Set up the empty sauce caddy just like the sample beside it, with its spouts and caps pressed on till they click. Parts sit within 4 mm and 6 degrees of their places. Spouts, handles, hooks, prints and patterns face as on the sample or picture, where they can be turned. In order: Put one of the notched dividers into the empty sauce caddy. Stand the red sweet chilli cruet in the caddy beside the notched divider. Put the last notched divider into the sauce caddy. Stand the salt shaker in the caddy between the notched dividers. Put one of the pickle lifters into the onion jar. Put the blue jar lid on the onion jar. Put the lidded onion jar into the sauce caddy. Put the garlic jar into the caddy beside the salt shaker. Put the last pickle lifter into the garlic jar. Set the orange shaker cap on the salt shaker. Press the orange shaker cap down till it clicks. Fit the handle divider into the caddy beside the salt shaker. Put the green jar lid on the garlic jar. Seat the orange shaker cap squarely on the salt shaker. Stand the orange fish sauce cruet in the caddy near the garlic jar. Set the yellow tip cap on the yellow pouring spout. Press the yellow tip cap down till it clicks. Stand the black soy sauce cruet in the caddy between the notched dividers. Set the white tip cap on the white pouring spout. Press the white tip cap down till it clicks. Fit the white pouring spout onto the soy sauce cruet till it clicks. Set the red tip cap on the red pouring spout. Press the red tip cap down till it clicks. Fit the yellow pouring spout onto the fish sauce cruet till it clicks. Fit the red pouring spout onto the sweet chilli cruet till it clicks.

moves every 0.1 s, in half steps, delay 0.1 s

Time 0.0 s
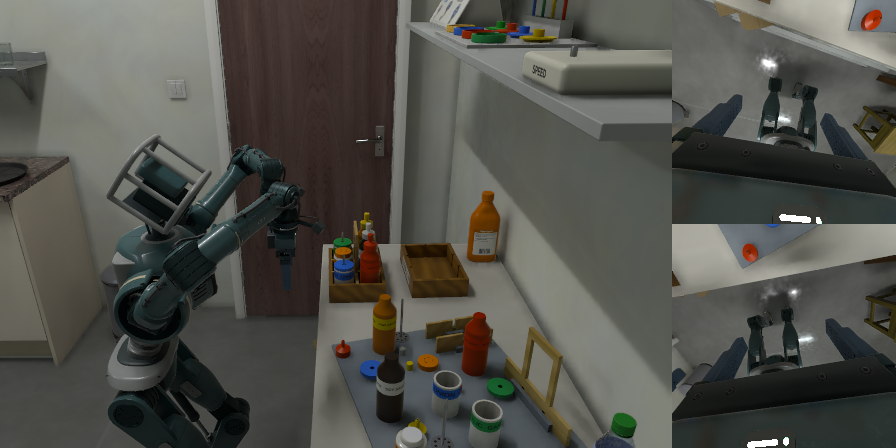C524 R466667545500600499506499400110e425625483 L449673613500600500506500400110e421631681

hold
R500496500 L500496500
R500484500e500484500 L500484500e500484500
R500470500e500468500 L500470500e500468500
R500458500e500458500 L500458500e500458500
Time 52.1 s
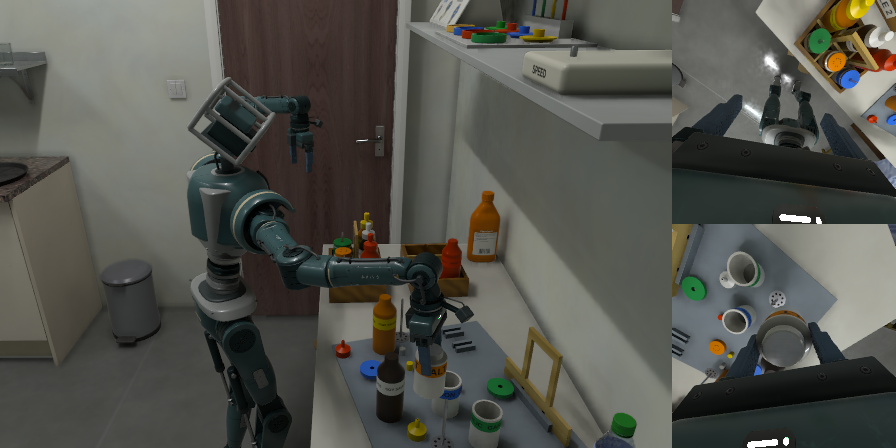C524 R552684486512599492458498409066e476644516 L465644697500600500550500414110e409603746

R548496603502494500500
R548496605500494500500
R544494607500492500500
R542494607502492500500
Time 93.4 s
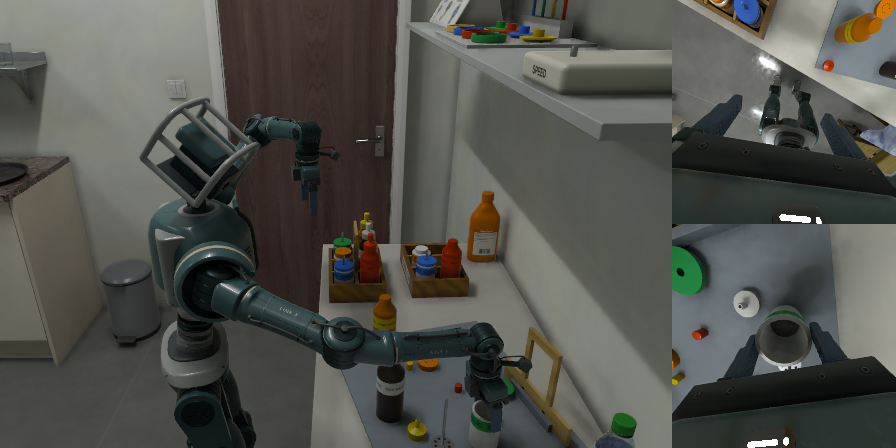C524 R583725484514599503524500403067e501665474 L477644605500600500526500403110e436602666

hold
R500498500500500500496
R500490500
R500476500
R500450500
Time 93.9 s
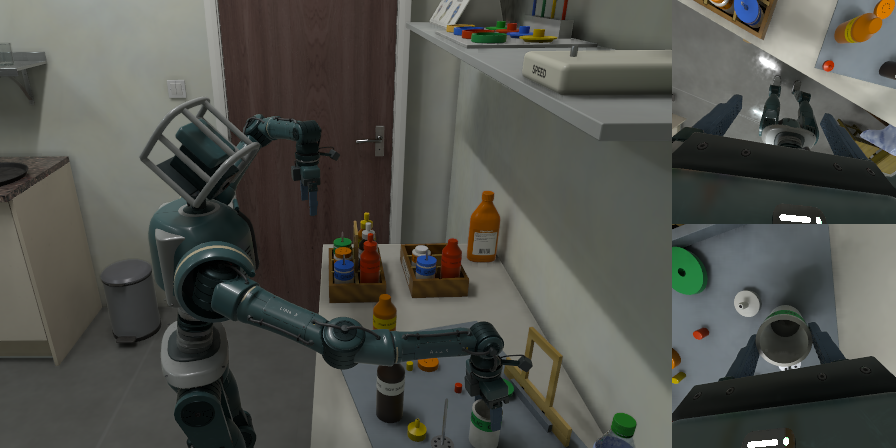C524 R583723484513599503524500403066e501664474 L477644605500600500526500403110e436602666

R500428500
R498412501
R498404501
R500400500
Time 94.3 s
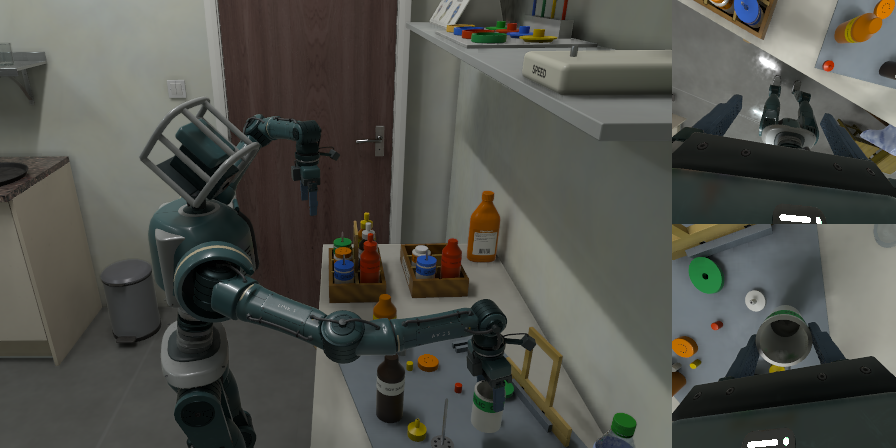C524 R583707484514599503524500403066e501660472 L477644605500600500526500403110e436602666

R501398502
R499398502
R498400501
R498408501
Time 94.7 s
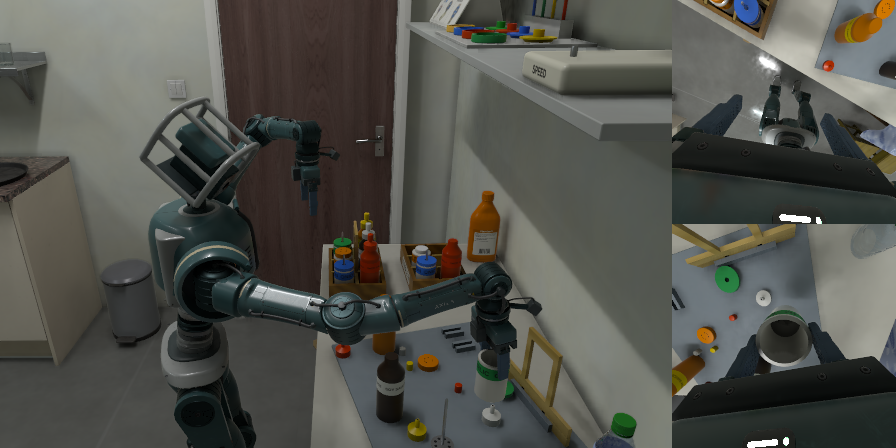C524 R583683484514599503524499403066e503647475 L477644605500600500526500403110e436602666

R501418502
R501440502
R500462500500500500500
R499484498
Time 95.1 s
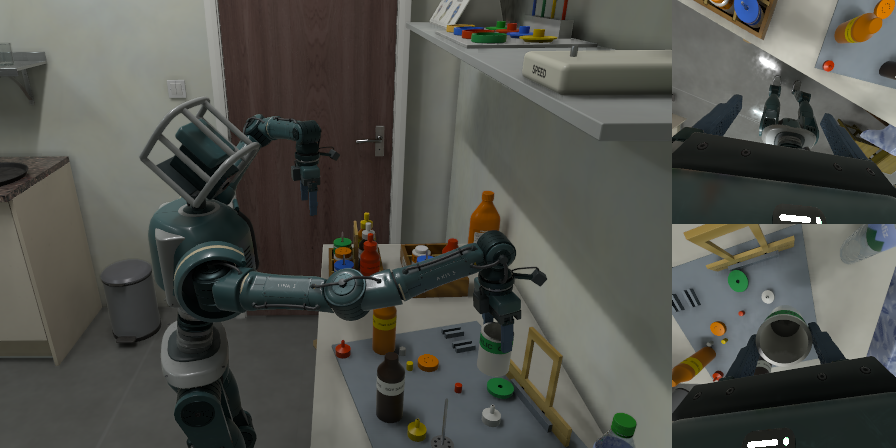C524 R583670484514599503524499403066e504639479 L477644605500600500526500403110e436602666

hold
R500500500
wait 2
B502504504
B505510511
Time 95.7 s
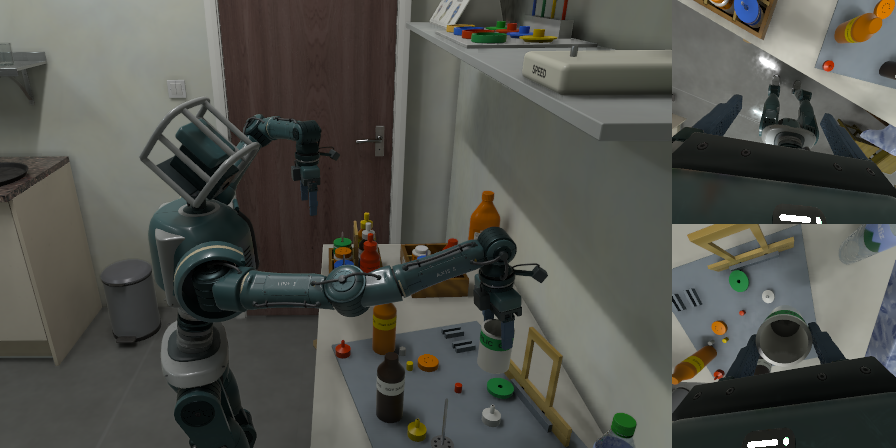C524 R583669484514599503524499403066e504638481 L477644605500600500526500403110e435602667

B509517518
B512523525
B514529530
B516532534
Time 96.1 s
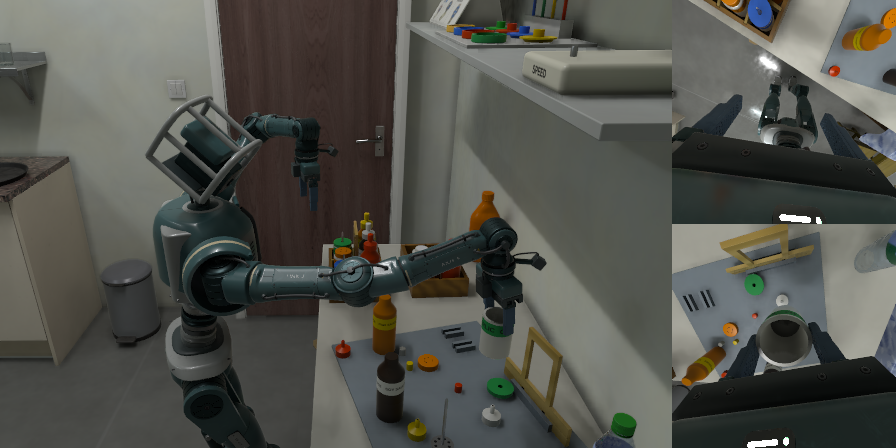C524 R589669504513599504530500405066e511638498 L475644618500600500532500405110e429602679

B517534536
B517535537
B517534536
B516531534
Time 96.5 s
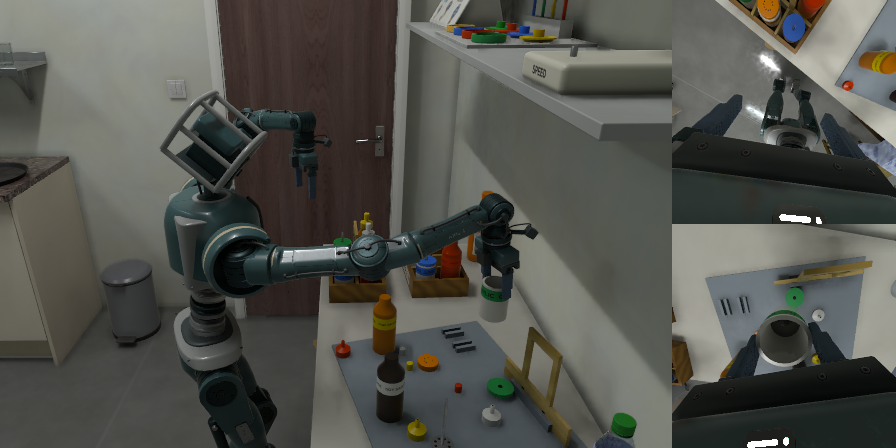C524 R596669541513599505540499408066e520638527 L471644642500600500542500409110e419602698

B513527530
B511523524
B508517517
B505509510
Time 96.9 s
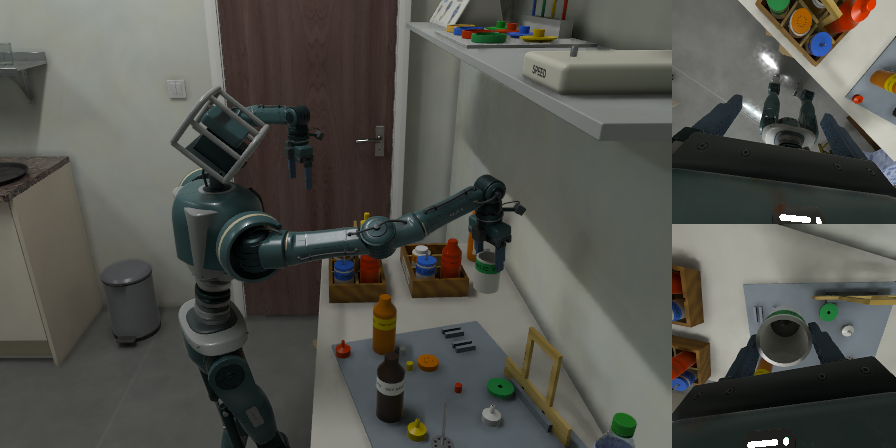C524 R599669567512599506547499412066e523638544 L466644659500600500549500413110e411603708

B502504505
B505505507
B511512516
B518520526
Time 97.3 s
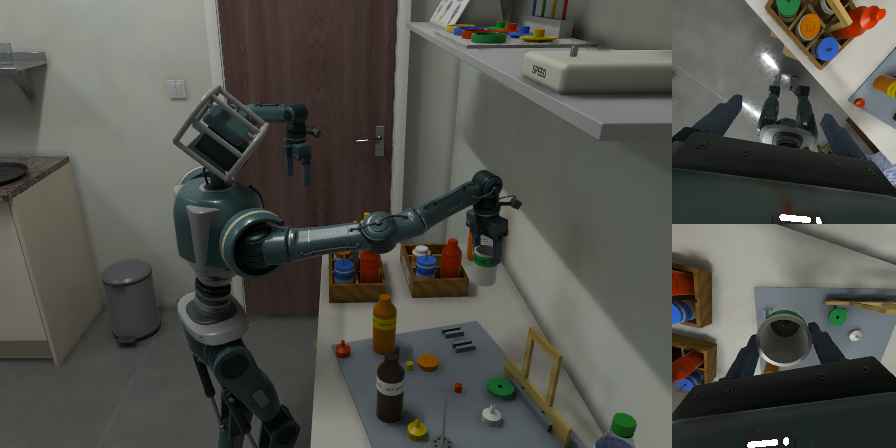C524 R600669575512599507549500413066e524638550 L465644663500600500551500414110e409603711

B524527533
B528532538
B529534542
B529535543
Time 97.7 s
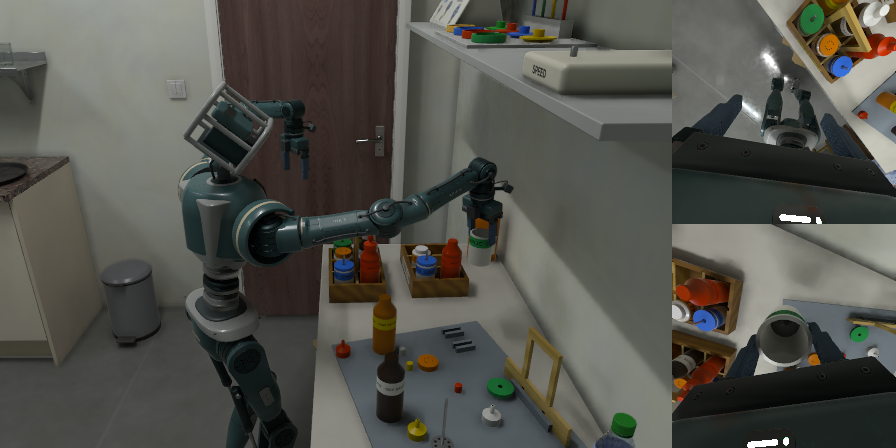C524 R604669613511599508558500419066e532638584 L460644686500600500560500420110e397602729

B528533540
B525529536
B521524530
B515518522
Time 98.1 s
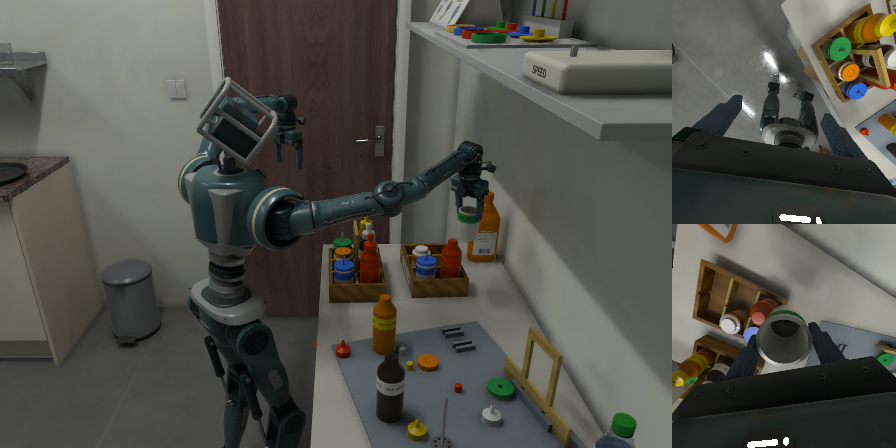C524 R603669650511599508566499425066e535638609 L453644707500600500568500427110e388602742

B509510513
hold
hold
hold
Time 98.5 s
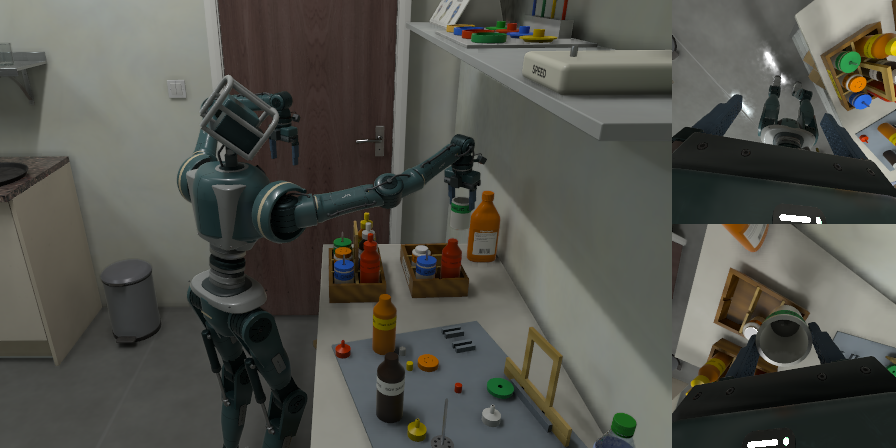C524 R602669665510599509570499428066e536638621 L449644716500600500571500430110e382603747

hold
hold
hold
hold
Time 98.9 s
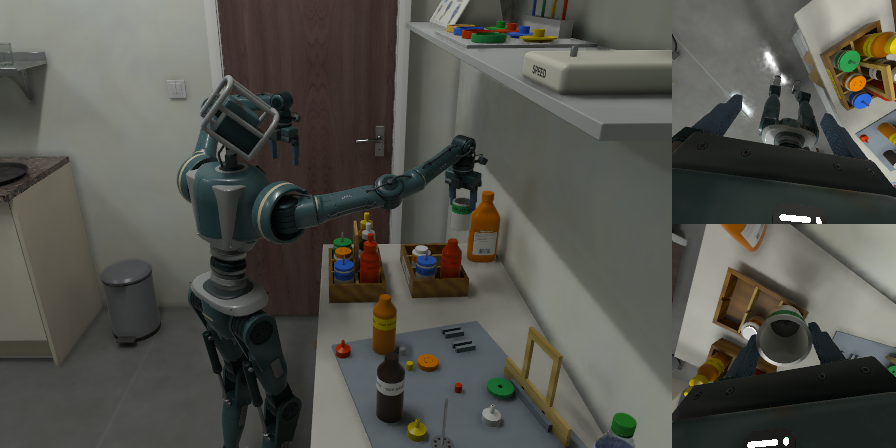C524 R602669665510599509570499428066e536638621 L449644715500600500571500430110e383602747

R494494507
R485494517500502500500
R473504534500508500500
R464522547500516500500
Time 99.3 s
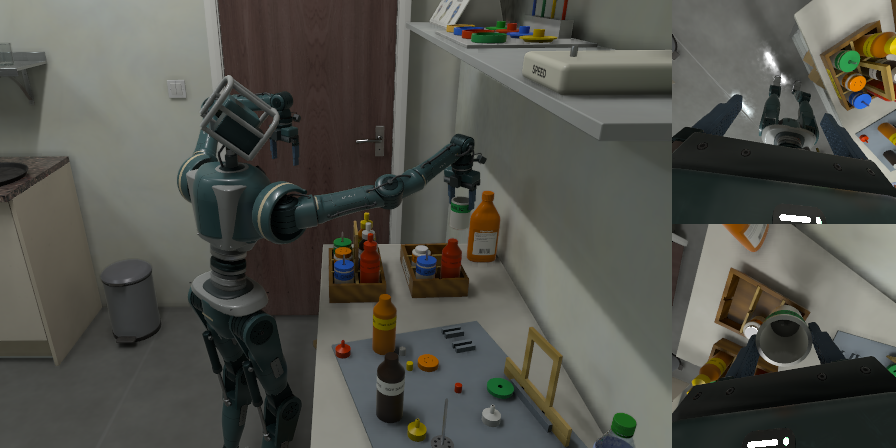C524 R601668666511599509569499428066e536638621 L449644715500600500571500430110e383602747

R454534559500526500500
R448542567500534502500
R445544571500536502500
R445546571500536500500
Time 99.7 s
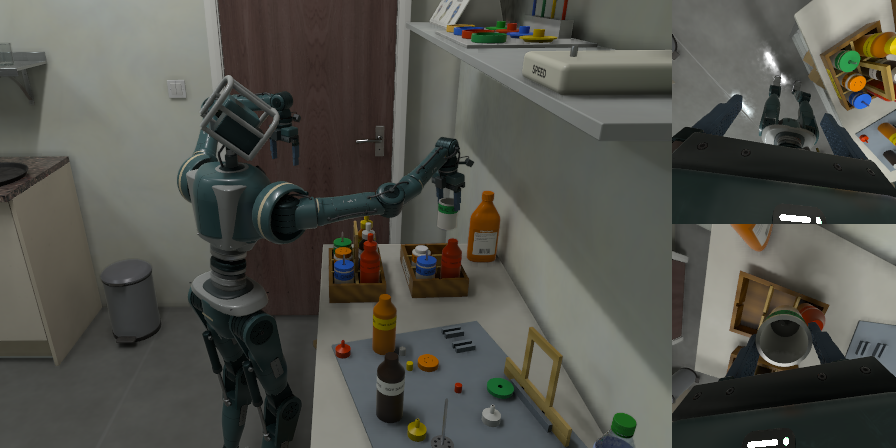C524 R591675678512599507555499417066e536645622 L449644715500600500571500430110e383602747

R449550566502536500500
R451556564502538500500
R454564559500538500500e488528532
R460572552500534500500
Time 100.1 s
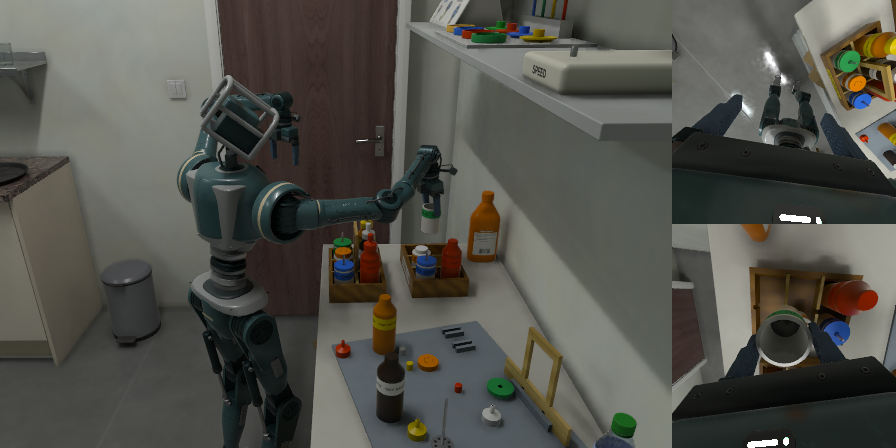C524 R578688694513599504527500404066e534654630 L449644715500600500571500430110e383603747

R470576538500528500500
R479578528500520500500
R488560516500510500500
R497538505
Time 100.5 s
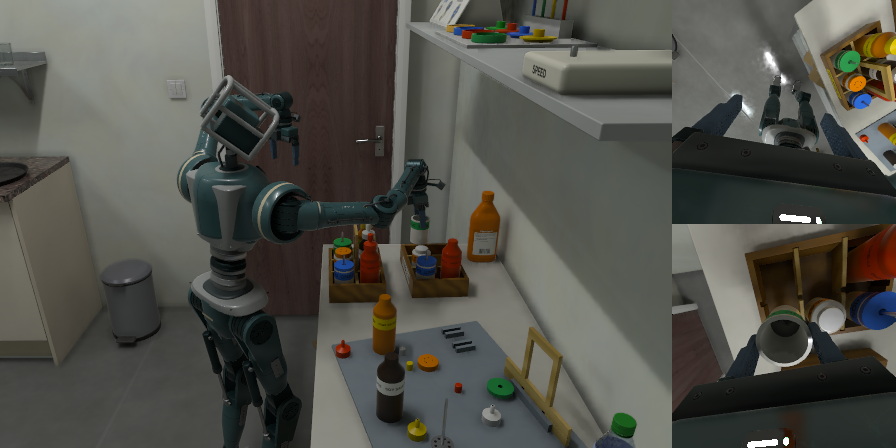C524 R572704702514599501509500400066e531662634 L449644715500600500571500430110e383603747

R500516500
hold
R500498500
hold
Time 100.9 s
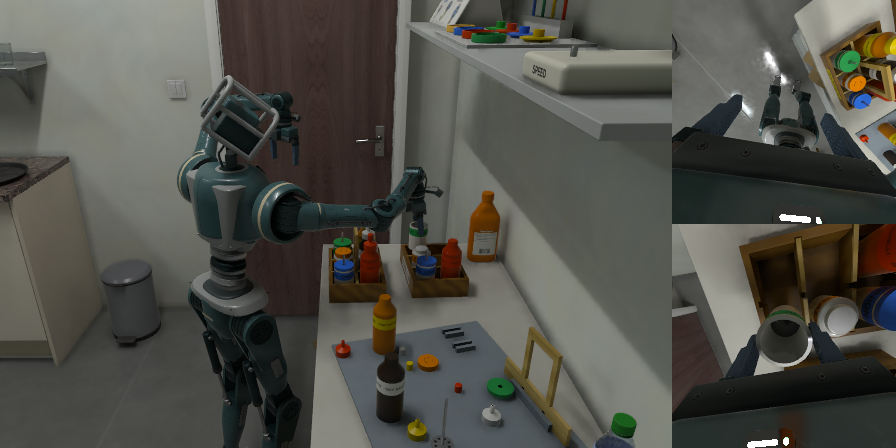C524 R572707702514599501509500400066e531663634 L449644715500600500571500430110e383603747

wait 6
R499500498
hold
hold
hold
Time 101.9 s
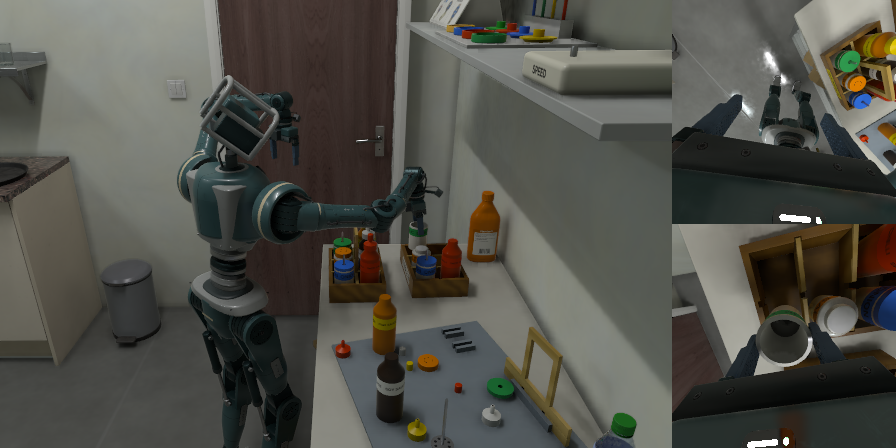C524 R572708702514599501509500400066e531663634 L449644715500600500571500430110e383603747

R498506500
R494514499
R497528497
R499538498
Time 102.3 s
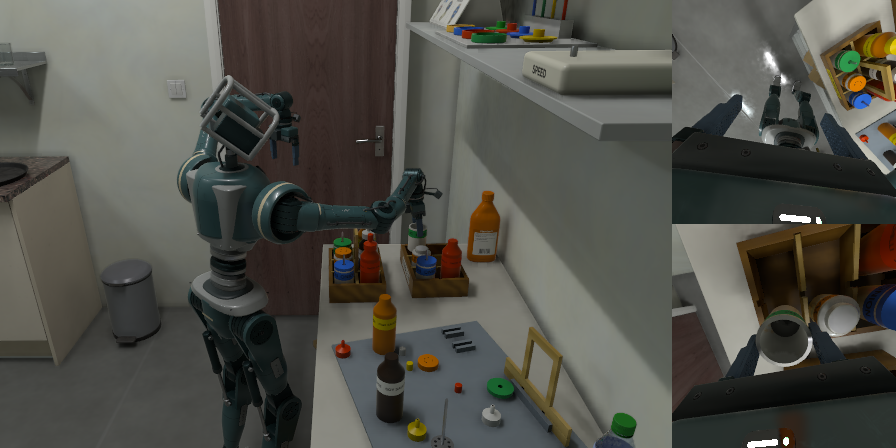C524 R571710702514599501509500400066e531664633 L449644715500600500571500430110e383603747

R500546500
R500548502
R500542500
R500532500
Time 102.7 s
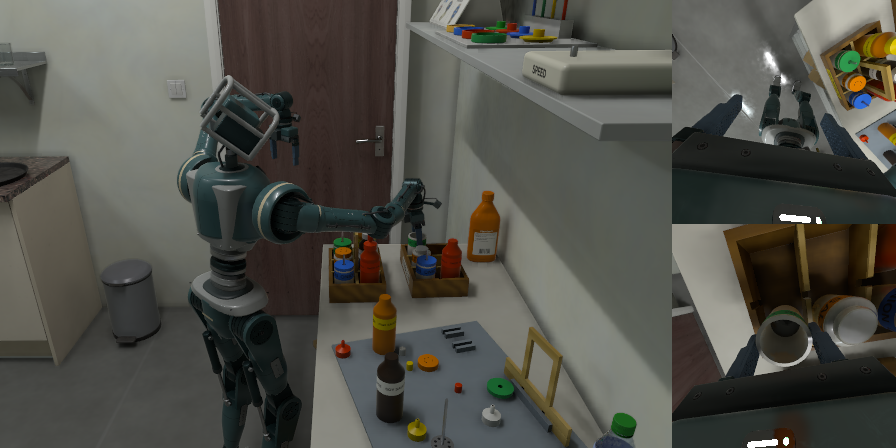C524 R571721702514599501509500400066e530669633 L449644715500600500571500430110e383603747

R500520500
R500512502
hold
hold
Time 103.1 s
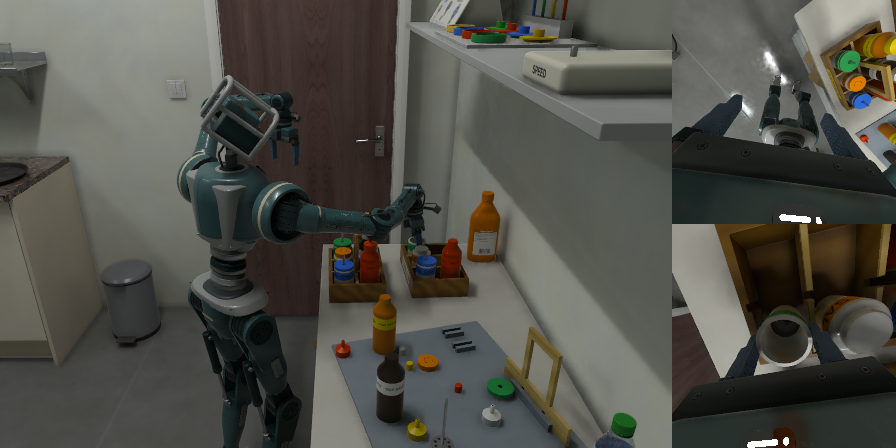C524 R571723702514599501509500400066e529671634 L449644715500600500571500430110e383603747

hold
R500502498500500500510
R500502498500500500507
R500502500
hold
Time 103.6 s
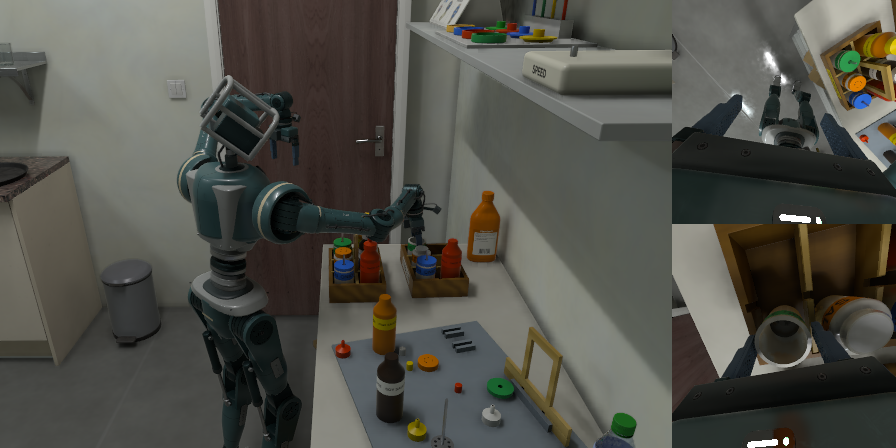C524 R571724702514599501509500400073e529671633 L449644715500600500571500430110e383603747

R500492500
R500478500
R500452500
R500422500e511462497
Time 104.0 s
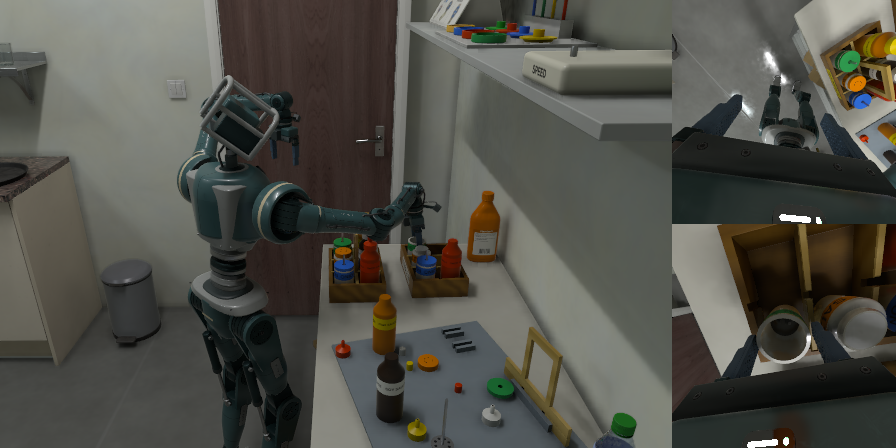C524 R571721702514599501509500400073e530670633 L449644715500600500571500430110e383603747

R500406494e514454493
R497410481
R497430456
R497452423500502500500
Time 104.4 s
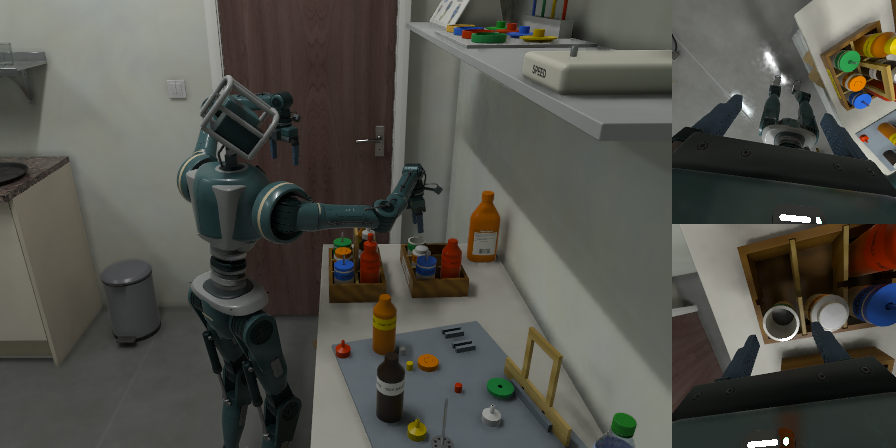C524 R571700697514599501509500400073e534661628 L449644715500600500571500430110e383602747

R495474398500504500500
R493490389500504500500
R493498387500504498500
R493502387499506498500
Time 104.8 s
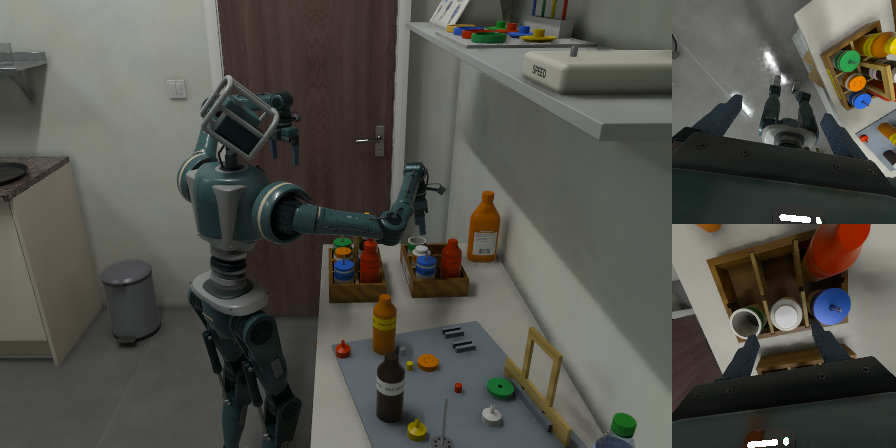C524 R570697675515599502506501400073e537664605 L449644715500600500571500430110e383602747

R493502387498506500460e491494387
R493502387500506500460
R493502387500506498460
R493500387499506498463
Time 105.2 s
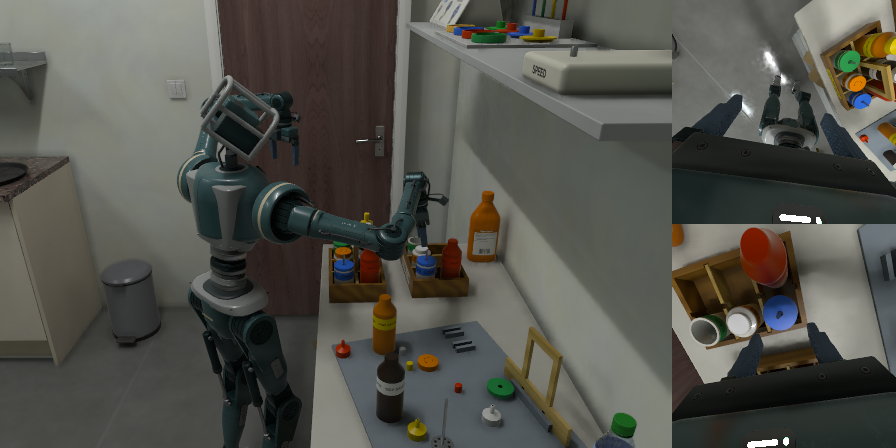C524 R568697650517599501502501400054e533662581 L449644715500600500571500430110e383603747

R493500387499506498500
R493502389498506500500
R493500389500506500500
R493500389500506498500
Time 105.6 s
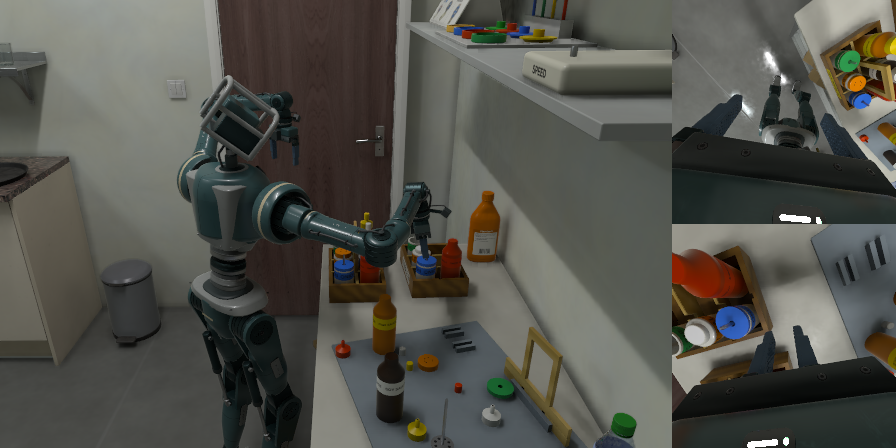C524 R567697626518598500497501400026e523652558 L449644715500600500571500430110e383603747

R493500387499508498500
R493500387499508498500
R493500389500506498500
R493500389500506498500
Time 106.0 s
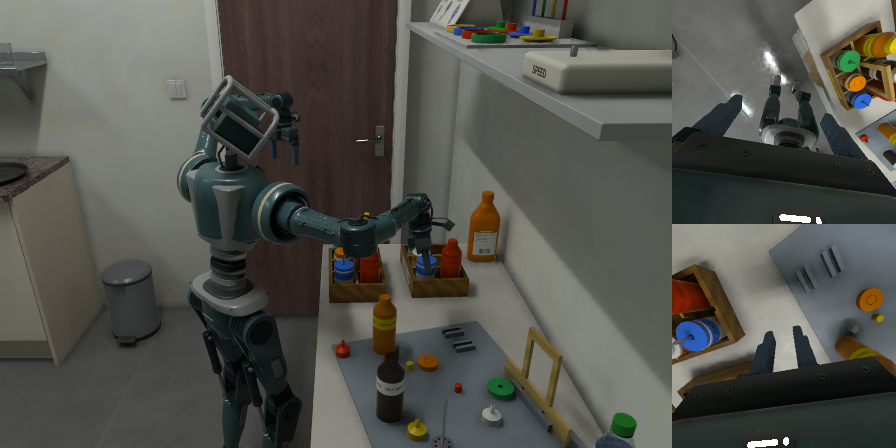C524 R566697604520598499492500400026e511640546 L449644715500600500571500430110e383603747

R493500387500506498500e427456463
R493500387499506498500
R493500387499506498500
R493500387499508498500
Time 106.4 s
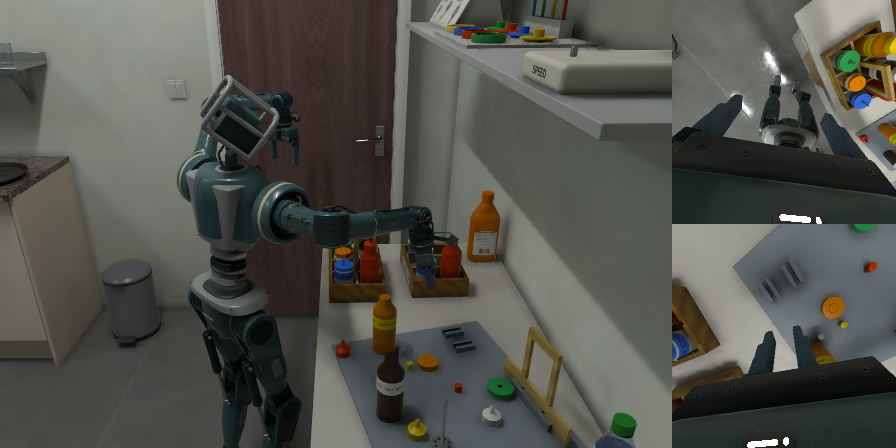C524 R565697580522598498488500401026e494629537 L449644715500600500571500430110e383602747

R495500387500508498500
R493502389500506500500
R493502389499506498500
R493500389499506498500
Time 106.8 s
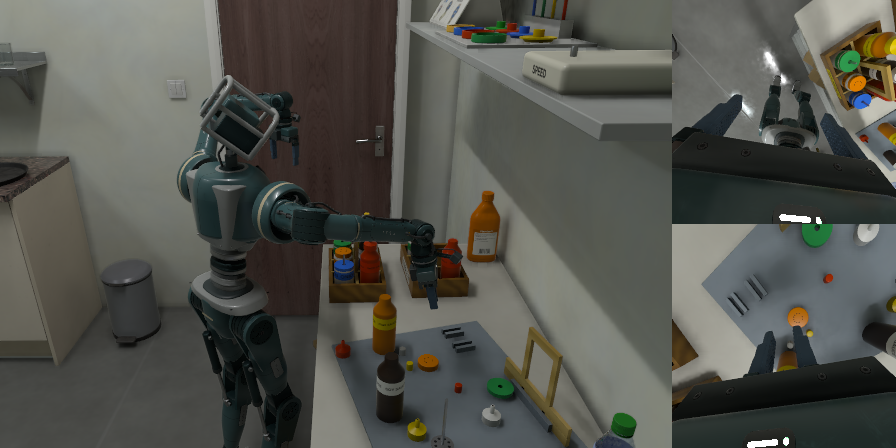C524 R563698553523597496483501402026e480625533 L449644715500600500571500430110e383602747

R493500387500506498500
R493502387500506498500
R493502387499508498500
R493500389499508498500
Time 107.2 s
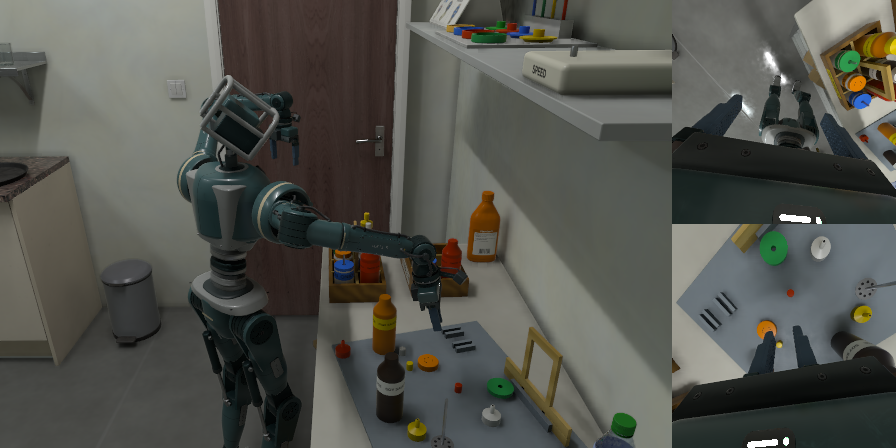C524 R562698528525597495478501403026e474627531 L449644715500600500571500430110e383602747

R493500389499506498500
R493502389499506498500
R493502389
R495502387498504500500
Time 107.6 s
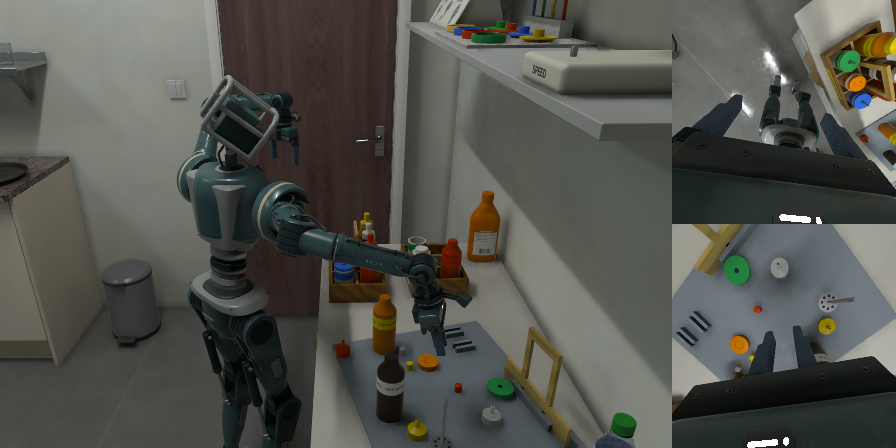C524 R561698504526596494474501403026e475633530 L449644715500600500571500430110e382602747

R494506391500504500500
R495514398500504498500
R495520420
R498526452
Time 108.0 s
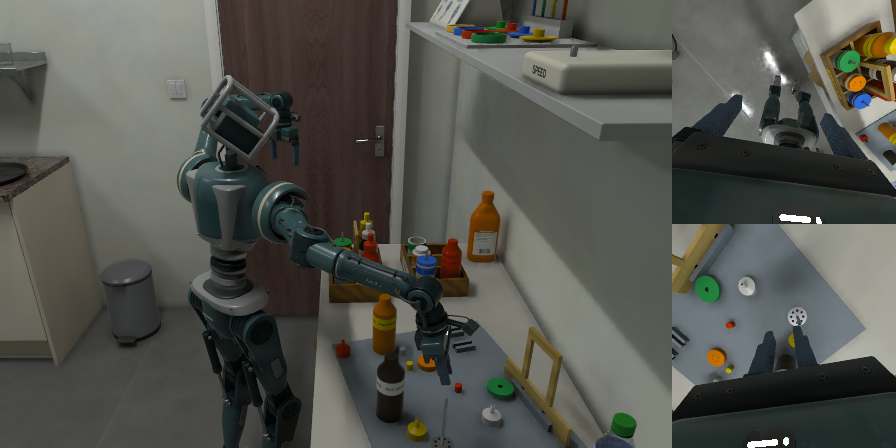C524 R560700483527596494472502404026e484641531 L449644715500600500571500430110e382602747

R499522479
hold
hold
hold
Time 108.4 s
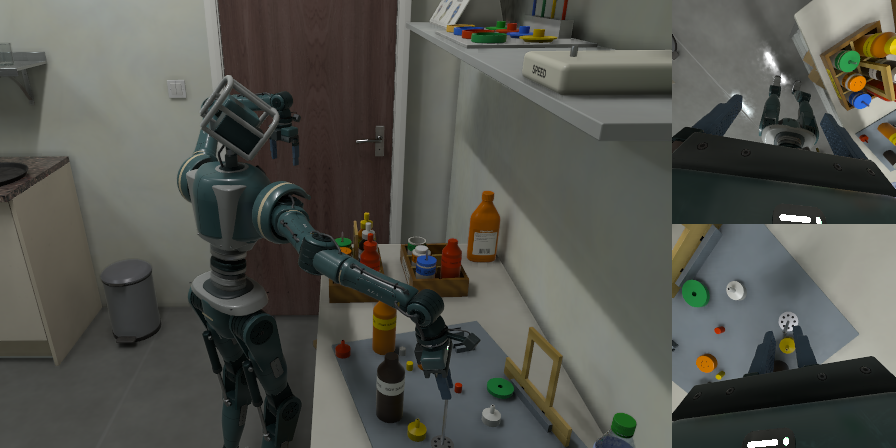C524 R559703480527596493472501404026e486644531 L449644715500600500571500430110e383602747

hold
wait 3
R504512499498500501500
R506526500
R506542500498500501500
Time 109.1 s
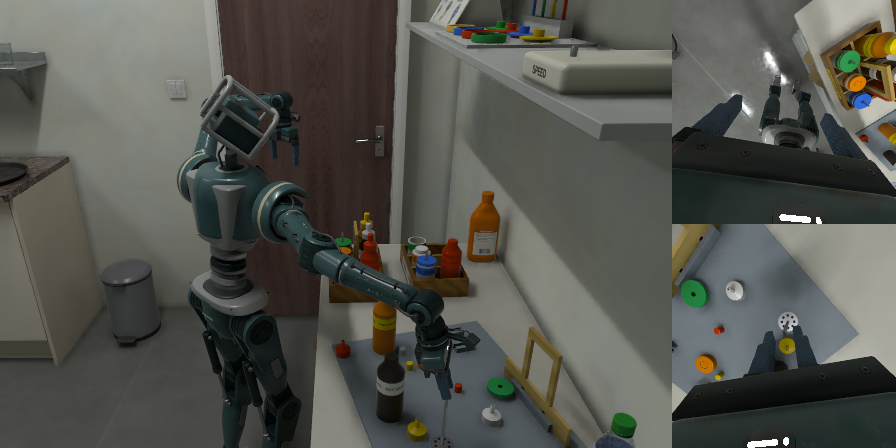C524 R560704480526596492472500404026e487645532 L449644715500600500571500430110e383602747

R502548500
R501536502
R500518500
hold
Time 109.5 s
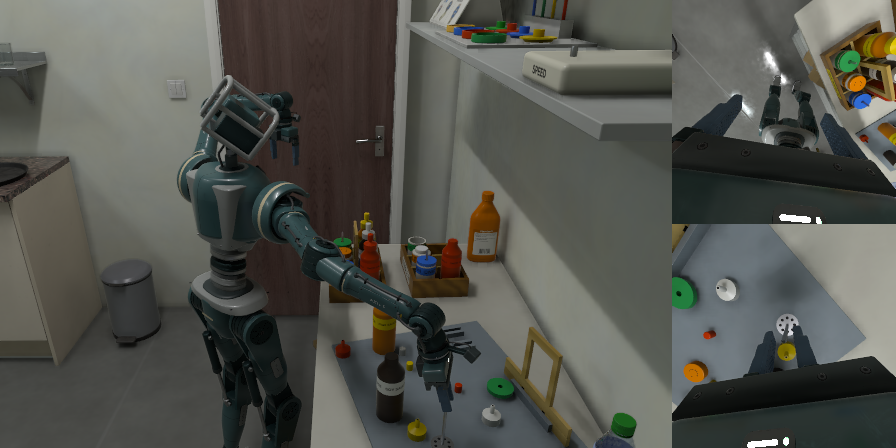C524 R561712480526596491472499404026e488648532 L449644715500600500571500430110e383602747

hold
R500500500500500500474
hold
hold
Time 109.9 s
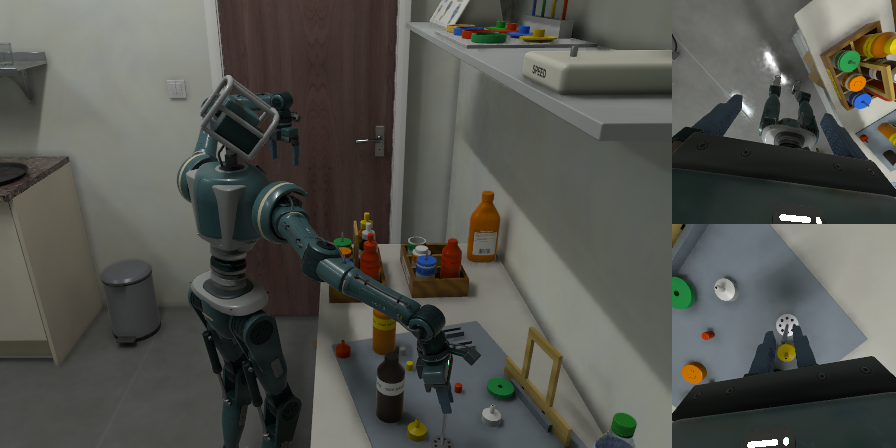C524 R561713480526596491472499404020e488649532 L449644715500600500571500430110e383602747

hold
hold
hold
R500498500
R500490500
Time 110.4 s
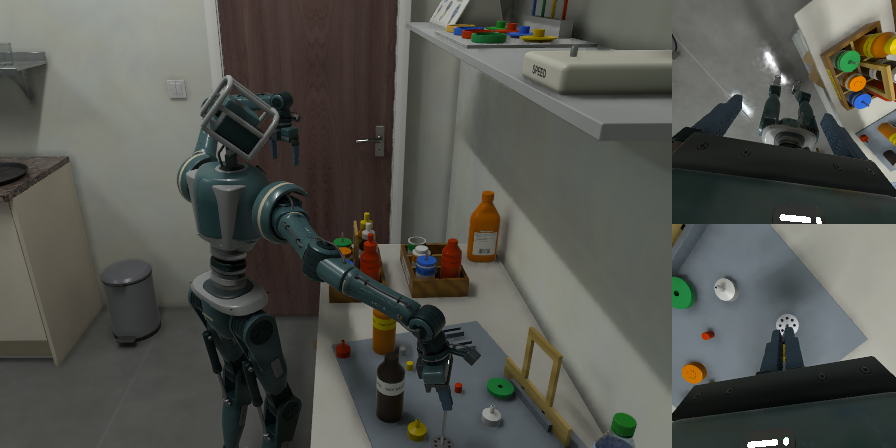C524 R561713480526596491472499404006e488648532 L449644715500600500571500430110e383602747

R500476500
R498456500
R500436500
R500416500
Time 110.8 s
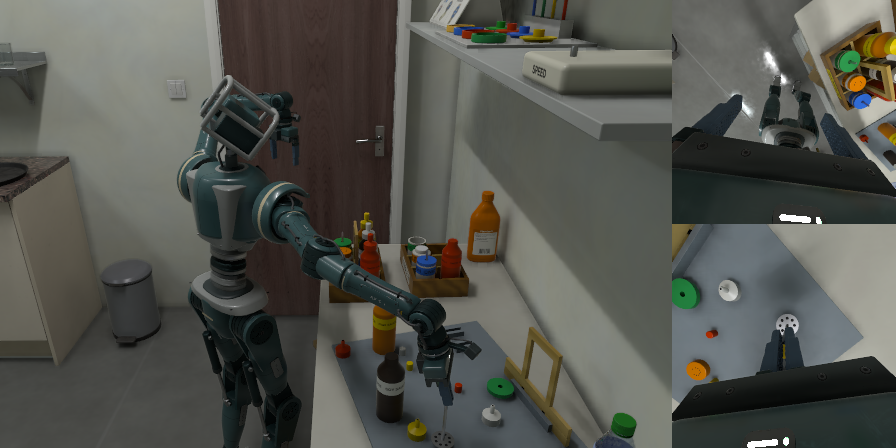C524 R561708480526596491472499404006e487646532 L449644715500600500571500430110e383602747

R500406500
R500402500
R500404500
R500410500
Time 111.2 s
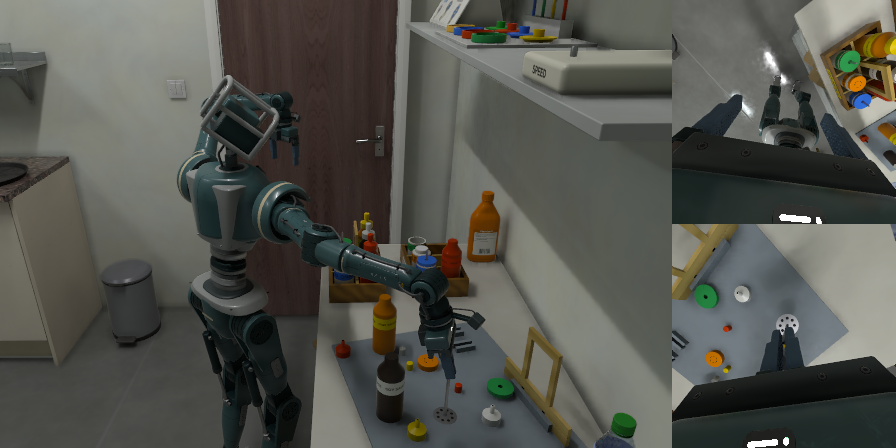C524 R560686480526596491471499404006e488635533 L449644715500600500571500430110e383602747

R502420500
R502442500
R502466500
R500486498
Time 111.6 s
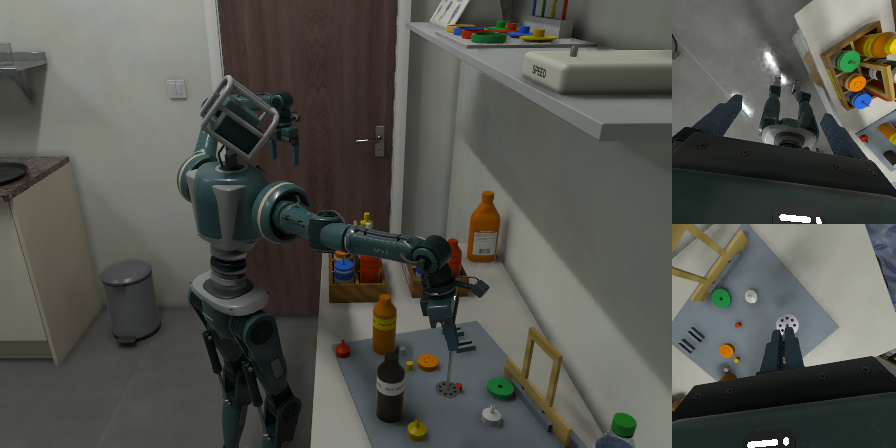C524 R561672480525596491471499404006e493630536 L449644715500600500571500430110e383602747

hold
hold
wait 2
B500500501
B498503509
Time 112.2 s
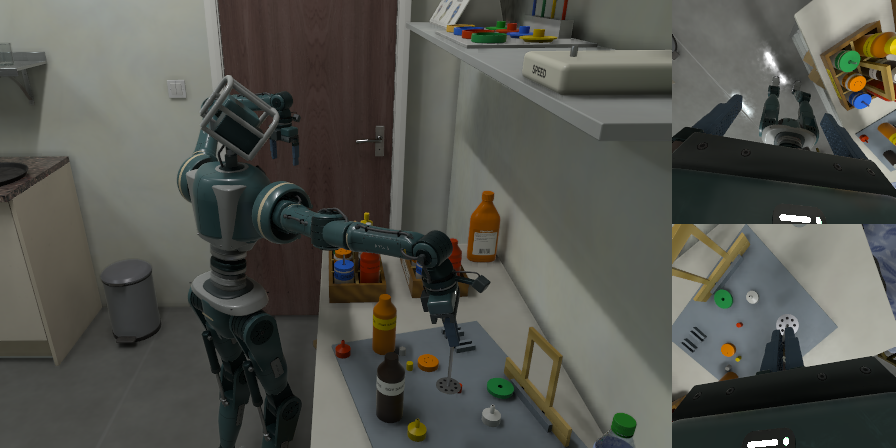C524 R561671480525596491471499404006e493630537 L449644715500600500571500430110e382602747

B496510523
B493517540
B490522554
B488526564
